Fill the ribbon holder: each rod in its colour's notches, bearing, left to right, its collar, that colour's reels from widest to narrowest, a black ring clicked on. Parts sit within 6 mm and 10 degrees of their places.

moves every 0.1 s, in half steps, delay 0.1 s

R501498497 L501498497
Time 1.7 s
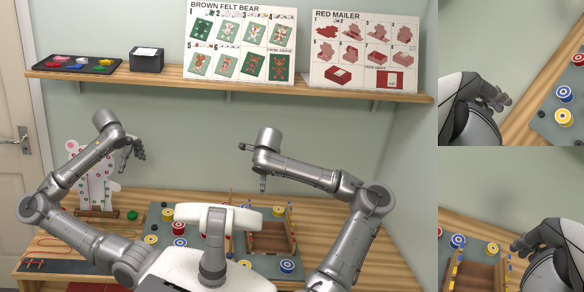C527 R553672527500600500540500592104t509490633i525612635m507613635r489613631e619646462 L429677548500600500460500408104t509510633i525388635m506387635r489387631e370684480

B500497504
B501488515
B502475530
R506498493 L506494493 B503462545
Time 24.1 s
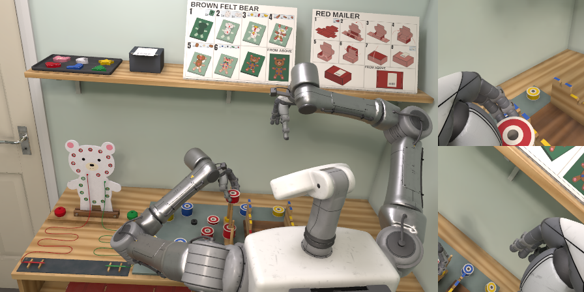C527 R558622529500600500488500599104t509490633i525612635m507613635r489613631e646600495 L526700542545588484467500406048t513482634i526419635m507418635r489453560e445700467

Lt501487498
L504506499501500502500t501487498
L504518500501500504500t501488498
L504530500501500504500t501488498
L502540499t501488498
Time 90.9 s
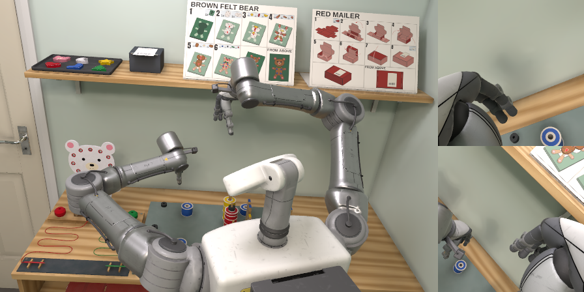C527 R505622531501600500468501595104t509490633i525612635m507613635r489613631e600600515 L466698564516599504520500402064t512489634i526410635m507410636r489456571e410656465

B505512517
hold
hold
hold
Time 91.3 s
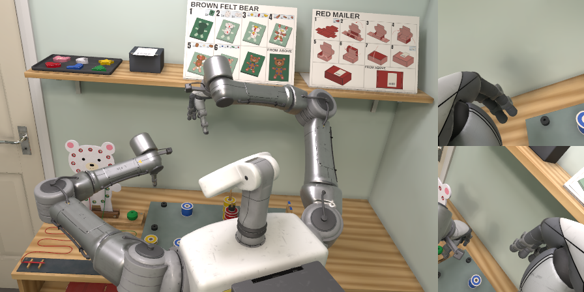C527 R490622528501600500462500592104t509490633i525612635m507613635r489613631e585600519 L449696558515599505527501404064t512489634i526410635m507410636r489456571e399656457

hold
hold
hold
hold
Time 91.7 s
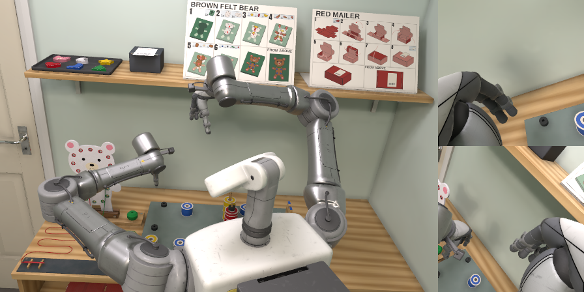C527 R491622528500600500462500593104t509490633i525612635m507613635r489613631e585600519 L449697559515599505527501404064t512489634i526410635m507410636r489456571e399656457

hold
hold
hold
R516478498 L522500485500502500500
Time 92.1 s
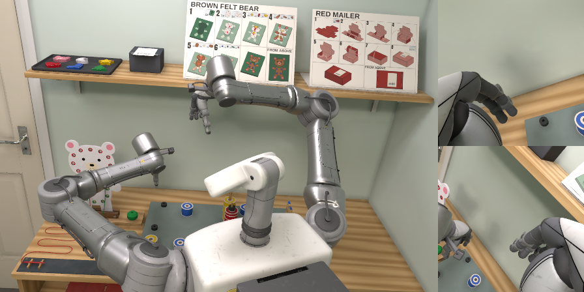C527 R491622528500600500462500593104t509490633i525612635m507613635r489613631e585600519 L450696559515599505527501404064t512489634i526410635m507410636r489456571e399656457

R538456499 L549500471501504502500
R557436498e547466472 L579500455501508502500
R563430498e549462466 L597500444500510504500
R557434498e539472473 L605502439500514504500
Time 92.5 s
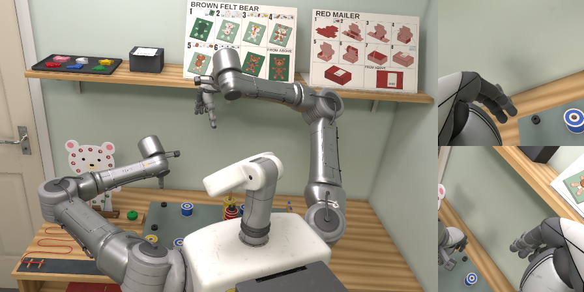C527 R497615528500600500462500593104t509490633i525612635m507613635r489613631e590596516 L458697554514599505524501403064t512489634i526410635m507410636r489456571e399656458

R544450498 L604504442499514503500
R522472500 L600506443499514503500
R506490500 L602506442497516503500
L601504440500518504500e538494537
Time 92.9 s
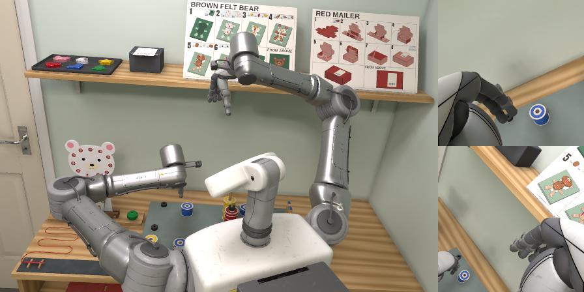C527 R506604528500600500462500593104t509490633i525612635m507613635r489613631e597592512 L479698542512599504515502401064t512489634i526410635m507410636r489456571e404657462

L603502440500518504500e543492539
L603500440500518504500
L603502440497518503500
L601502440499518503500
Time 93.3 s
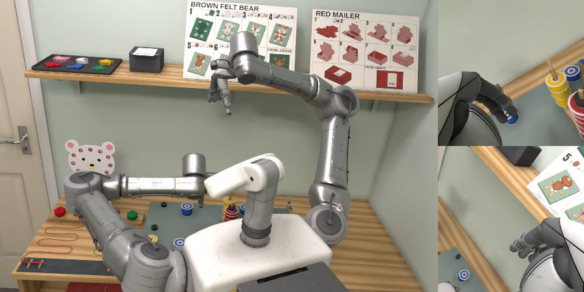C527 R506604528500600500462500593104t509490633i525612635m507613635r489613631e597592512 L500699530509600503502502400064t512489634i526410635m507410636r489456571e412657470

L601504440500518504500
L601504440500516504500
L601508440500516504500
L598520442500518504500e583504539
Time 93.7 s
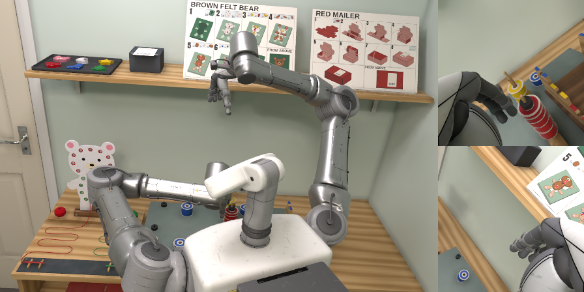C527 R506604528500600500462500593104t509490633i525612635m507613635r489613631e596592512 L521700518506600501490502400064t512489634i526410635m507410636r489456571e426657480

L591540446500520504500e576518531
L570568459500520504500e556540519
L547592472500518504500e535560508
R497498497 L520606484499516503500e514566497
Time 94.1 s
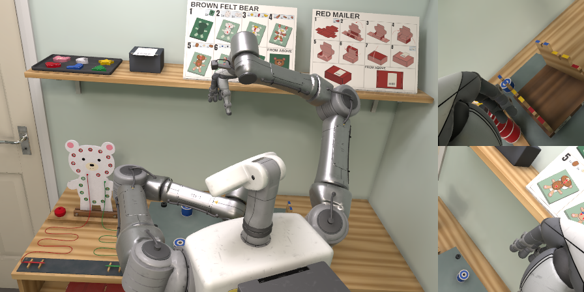C527 R507604528500600500462500593104t509490633i525612635m507613635r489613631e597592512 L539708507502600501477501403064t512489634i526410635m507410636r489456571e442660486

L505614492499512503500e498570490
L499616496500508500500e494580483
L499610498500506500500e493576481
L497590497e496562482
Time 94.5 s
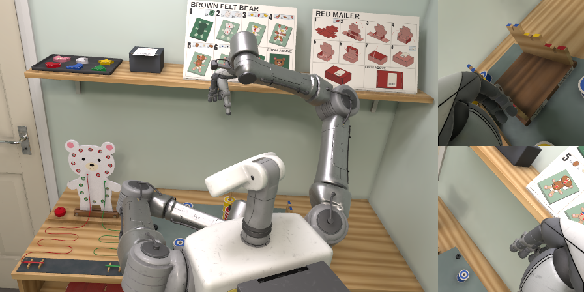C527 R506604528500600500462500593104t509490633i525612635m507613635r489613631e597592512 L542731505500600500469500405064t512489634i526410635m507410636r489456571e445674485

L497564497e497544486
L499534496e497524493
R499498496 L499512498e497508497
hold
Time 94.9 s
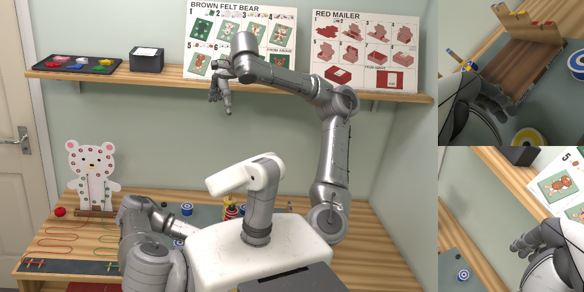C527 R506604528500600500462500593104t509490633i525612635m507613635r489613631e597592512 L542746505499600500467499406064t512489634i526410635m507410636r489456571e445684483

hold
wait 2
R496498495
R493498494
hold
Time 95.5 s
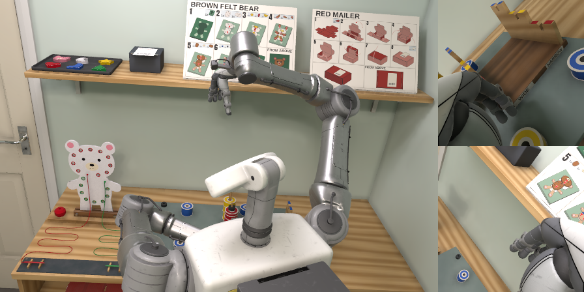C527 R506604528500600500462500593104t509490633i525612635m507613635r489613631e597592512 L542746505500600500467500406064t512489634i526410635m507410636r489456571e444684483

hold
hold
L499516496502500499500
L496534495
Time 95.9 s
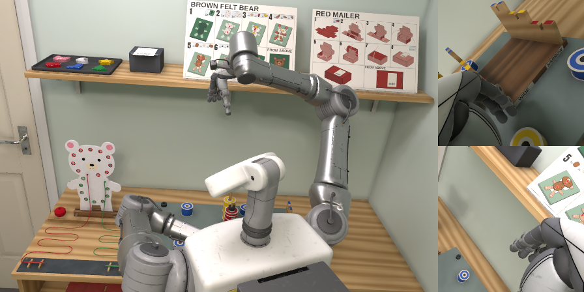C527 R506604528500600500462500593104t509490633i525612635m507613635r489613631e596592512 L542746505500600500467500406064t512489634i526410635m507410636r489456571e444684483

L496542495
L497538497t500498500i499502500m500502500
L499524498t501494500i499506500m500506499
L499510498t501491500i500509500
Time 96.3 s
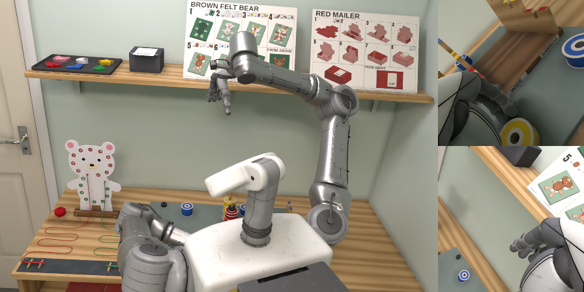C527 R506604528500600500462500593104t509490633i525612635m507613635r489613631e596592512 L541754505500600500467500406061t512488634i526411635m507411636r489456571e444690481

R499498496 L499502498t501495500i500505500m500505500
Lt501496500i500505500m500504500
Lt500502500i500499500m500504500
Lt500497500i500502500m500501500
Lt500492499i500503499m500501499r500500497
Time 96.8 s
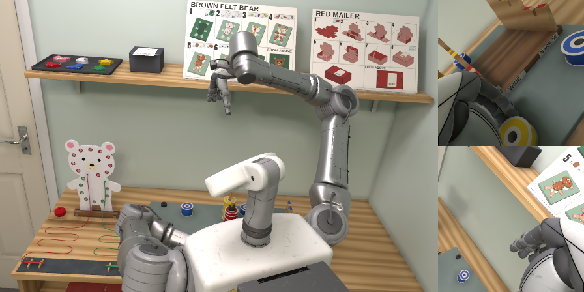C527 R506604528500600500462500593104t509490633i525612635m507613635r489613631e596592512 L541755505500600500467500406051t513484634i526417635m507418635r489456571e444691480

Lt501487498i499506499m500503499
Lt501489498r500500497
L497498497t501489499i499507500m500506500r500500497
Lt500489499m500506499r500500497
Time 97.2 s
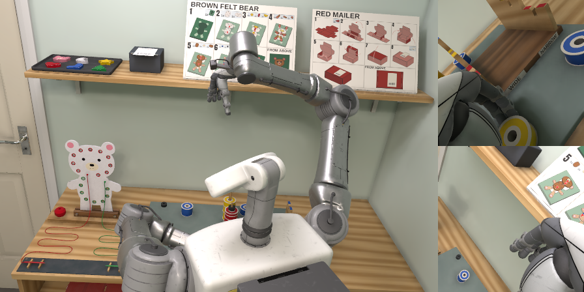C527 R506604528500600500462500593104t509490633i525612635m507613635r489613631e596592512 L541755505500600500467500406048t513481634i525417635m507417635r489456568e444691480

Lt500489499r500500497
L499500498t500489499r500499497
Lt500488499r500499497
L499486498t500488498m500504499r500499497e500486504
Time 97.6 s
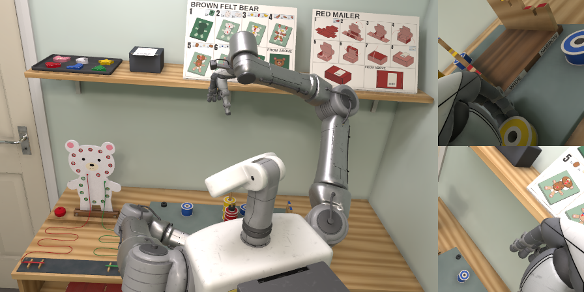C527 R506604528500600500462500593104t509490633i525612635m507613635r489613631e596592512 L541755505500600500467500406048t513482634i525418636m507418635r489455564e444691480

L499464498t500488498r500499497e497472510
L499434498t500488498e495456515
L500408496t500489499r499499499e494442517
L500390496t500489499e494430519
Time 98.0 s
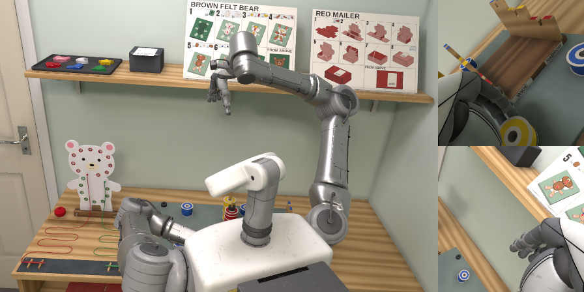C527 R506604528500600500462500593104t509490633i525612635m507613635r489613631e596592512 L541746505500600500467500406048t513482634i526418636m507418635r489454560e444686482

L501386497t500489499e494426517
L499386498t500488498e495424515
L499388498t500488498e496422512
L497390508t500488498e495422508
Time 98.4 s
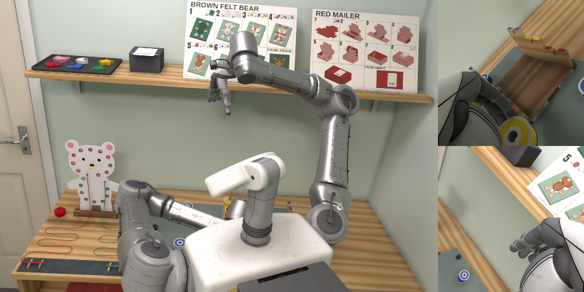C527 R506604528500600500462500593104t509490633i525612635m507613635r489613631e596592512 L541723505500600501467501406048t513482634i526418636m507418635r488454560e443671485

L492396524t500489498e491426504
L486412548t500489498e485436499
L481438574t500489499
L476462595t500489499
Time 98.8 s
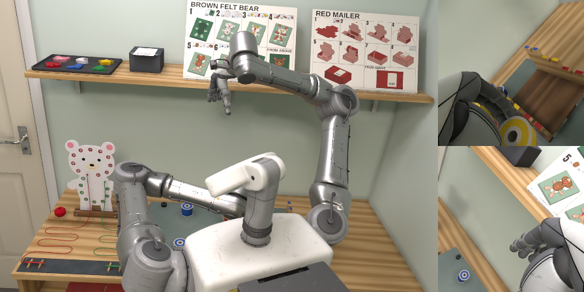C527 R506604528500600500462500593104t509490633i525612635m507613635r489613631e596592512 L539704512500600500467500406048t513482634i526418636m507418635r488454560e441656486

L473478604t500489499
L471488605t500488498
L473492604t500488498e500498500
L473496604t500488498e505496502
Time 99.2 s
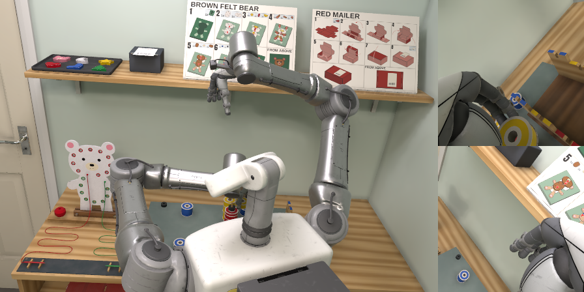C527 R506604528500600500462500593104t509490633i525612635m507613635r489613631e596592512 L534700534500600500467499406048t513482634i526418636m507418635r488454560e439653486

L474500606t500489498
L473504604t500489498
L473508604t500489499
L474512591t500489499
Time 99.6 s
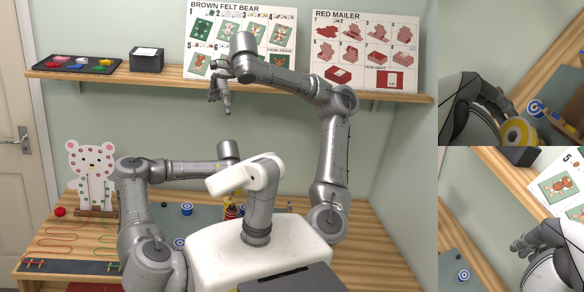C527 R506604528500600500462500593104t509490633i525612635m507613635r489613631e596592512 L529700556500600499467499406048t513482634i526418636m507418635r488454560e442652487

L481510569t500489499
L488506541t500488498
L494502517t500488498
L498500501t500489498
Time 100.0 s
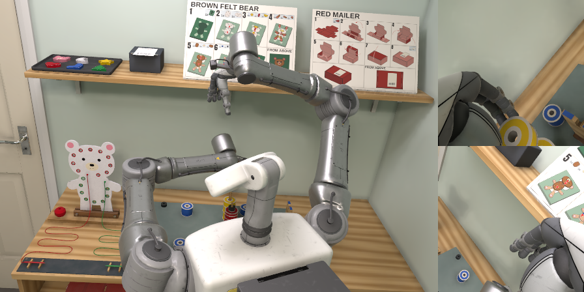C527 R506604528500600500462500593104t509490633i525612635m507613635r489613631e596592512 L526702569500600500467500406048t513482634i526418636m507418635r488454560e448653488

Lt500489498
Lt500489498
Lt500489499
L499502498t500489499
L499512496500500496500t500489499e496506500
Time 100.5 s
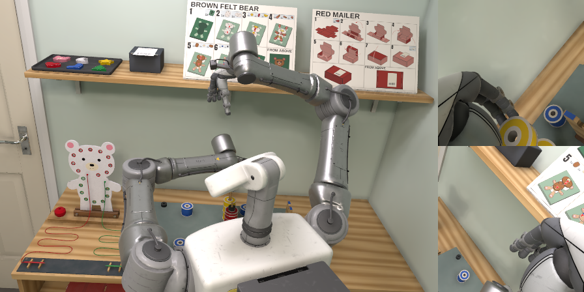C527 R506604528500600500462500593104t509490633i525612635m507613635r489613631e596592512 L526702569500600500467500406048t513482634i526418636m507418635r488454560e448654488

L499524496t500489498e496516500
Re497502503 L499538496500500496500t499489498
L499548498t499489498
L499552498t499489498
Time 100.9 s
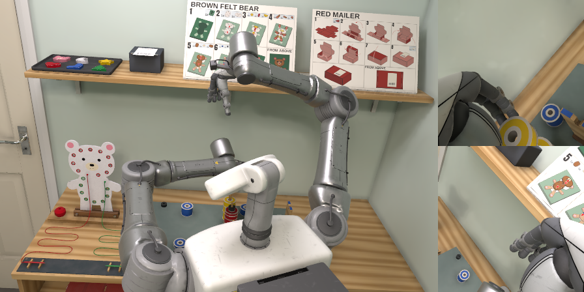C527 R506604528500600500462500593104t509490633i525612635m507613635r489613631e596593511 L526707569502600500467501406048t513482634i526418636m507418635r488454560e447657488

L500558496t500491499i500505499m500503499
L499554496t500497500i500502500m500501500
L497548497t500501500i500499500m500499500
L497528497
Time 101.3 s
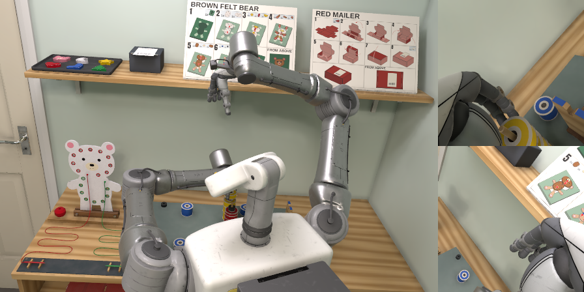C527 R506604528500600500462500593104t509490633i525612635m507613635r489613631e596592512 L526718569503600500467501406049t513482634i526418636m507417635r488454560e447664488

L499508496t500501500i500499500m500499500
Li500499500m500499500
Lt500503500i500497500m500497500
L499498498t499506500i500493500m500494500r500501503
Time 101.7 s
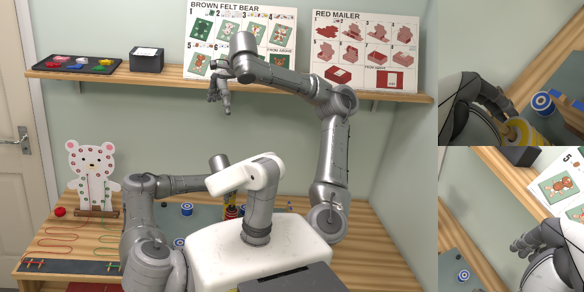C527 R506604528500600500462500593104t509490633i525612635m507613635r489613631e596592512 L526722569503600500467501406052t513484634i526416636m507416635r488454560e447667487

L499498498t499505500r501502506
Lr501503507
Lr500501506
L499478496m500499500r500500505
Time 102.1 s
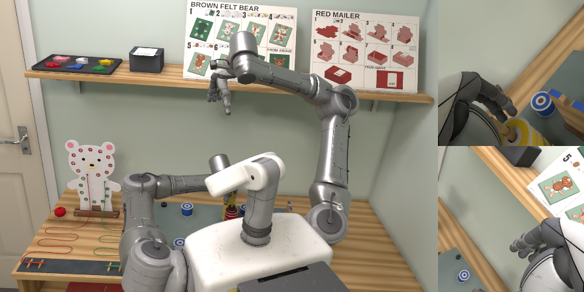C527 R506604528500600500462500593104t509490633i525612635m507613635r489613631e596592512 L526722569503600500467501406063t512489634i526409636m507410635r489456566e447667487

L499452496r500500503
L471450485
L432470468
L402496456e402498462
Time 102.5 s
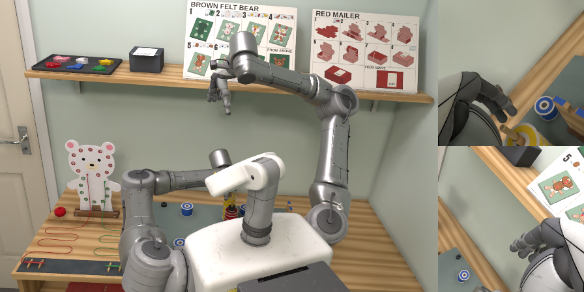C527 R506604528500600500462500593104t509490633i525612635m507613635r489613631e596592512 L525716568503600501467502406064t512489634i526409636m507409635r489457571e445663487

L391512449500500500500e400502456
L391520449
L393522448
L393524448499500503500
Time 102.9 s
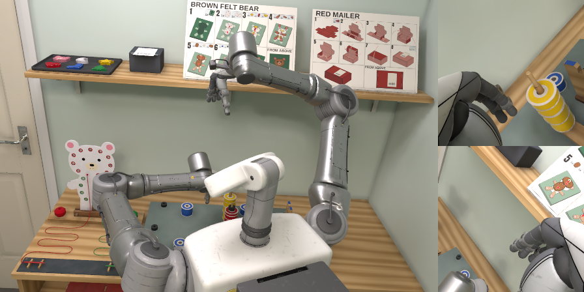C527 R505604528500600500462500593104t509490633i525612635m507613635r489613631e596592512 L504717560503600502467502406064t512489634i526409636m507409635r489457571e425663478

L393524448
L391524449e420504430
L392524451e426500428
L394524450e431498425
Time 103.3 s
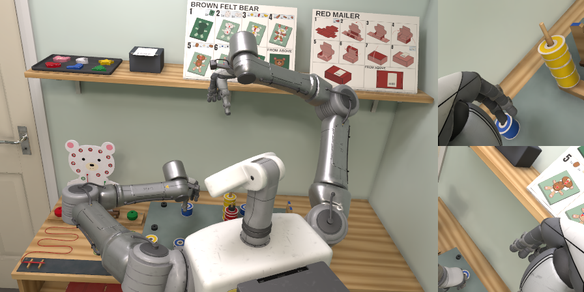C527 R506604528500600500462500593104t509490633i525612635m507613635r489613631e596592512 L482722550502600502467502406064t512489634i526409636m507409635r489457571e407666465

L395524450e437500423
L396528452e443500423
L399534453e450500425
L419556462499500503500
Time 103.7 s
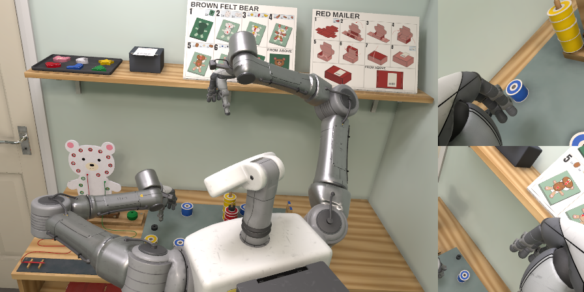C527 R505604528500600500462500593104t509490633i525612635m507613635r489613631e596592512 L460727540502600502467502406064t512489634i526409636m507409635r489457571e393666448

L445580474
L474584486
L492572495
L501542497
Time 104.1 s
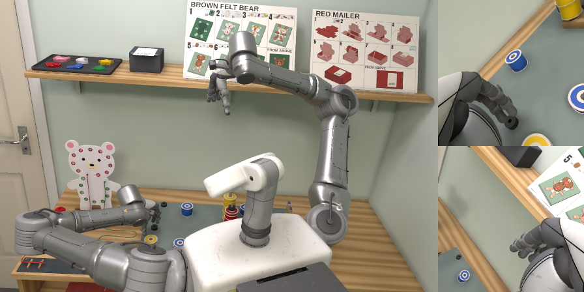C527 R505604528500600500462500593104t509490633i525612635m507613635r489613631e596592512 L447741535501600501467501406064t512489634i526409636m507409635r489457571e388672439

L501516497
hold
hold
L502498499
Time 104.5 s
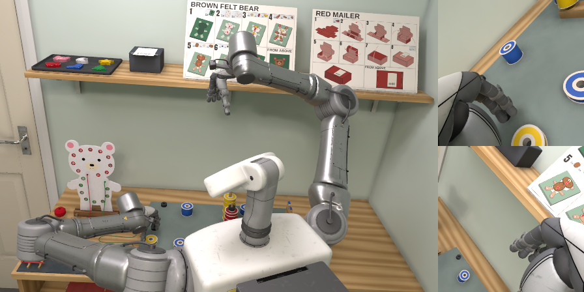C527 R505604528500600500462500593104t509490633i525612635m507613635r489613631e596592512 L447747534501600501467501406064t512489634i526409636m507409635r489457571e389676439

hold
L503498501
L504498500
hold
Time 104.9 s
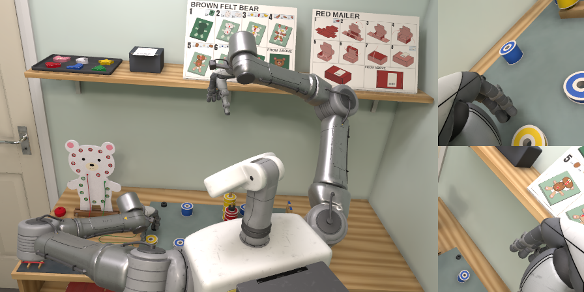C527 R505604528500600500462500593104t509490633i525612635m507613635r489613631e596592512 L447747535501600501467501406064t512489634i526409636m507409635r489457571e389676439

hold
L502498499
hold
L502502499
L504518499
L503534497
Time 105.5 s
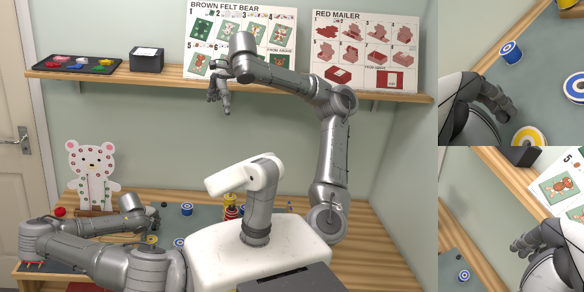C527 R505604528500600500462500593104t509490633i525612635m507613635r489613631e596592512 L448748535501600501467501406064t512489634i526409636m507409635r489457571e389677439

L503540497
L501534497t500497500i500501499m500502500
L502520499t501494500i500505499m500506500
Lt501491500i500508500m500509500
